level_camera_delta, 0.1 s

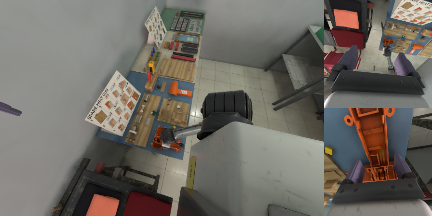R 35 807 141, 0 100 0, -25 0 -97, 76. L -328 196 46, 0 100 0, 26 0 97, 94. Base. Head -75 63. Camera 1717, 0 89 46, 100 0 0

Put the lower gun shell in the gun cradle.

R499513499500500500486 L500500500 B500500500 E501500
